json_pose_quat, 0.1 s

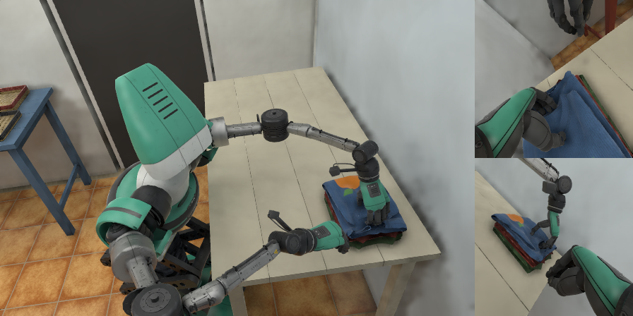R 609 -31 900, 27 25 -93, 69 63 37, 0, tips 13 42 123, 23 49 125, 4 49 125, -12 50 122, -27 53 109. L 694 143 858, -6 27 -96, -49 83 26, 51, tips 15 -14 124, 20 -80 126, 4 -80 125, -13 -80 122, -28 -81 109. Base. Camera 606 -648 1751, -29 71 -65, 95 29 -11
{"right": {"position": [0.609, -0.031, 0.900], "rotation": [0.075, 0.396, 0.899, 0.174], "gripper": 0.000, "thumb": [0.013, 0.042, 0.123], "index": [0.023, 0.049, 0.125], "middle": [0.004, 0.049, 0.125], "ring": [-0.012, 0.050, 0.122], "little": [-0.027, 0.053, 0.109]}, "left": {"position": [0.694, 0.143, 0.858], "rotation": [0.005, -0.257, 0.956, 0.140], "gripper": 0.051, "thumb": [0.015, -0.014, 0.124], "index": [0.020, -0.080, 0.126], "middle": [0.004, -0.080, 0.125], "ring": [-0.013, -0.080, 0.122], "little": [-0.028, -0.081, 0.109]}, "base": [0.000, 0.000, 0.000]}

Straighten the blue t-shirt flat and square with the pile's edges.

{"right": {"position": [0.609, -0.030, 0.900], "thumb": [0.013, 0.045, 0.122], "index": [0.023, 0.051, 0.126], "middle": [0.004, 0.050, 0.125], "ring": [-0.012, 0.051, 0.122]}, "left": {"position": [0.692, 0.147, 0.859], "index": [0.020, -0.079, 0.126], "little": [-0.027, -0.082, 0.109]}}
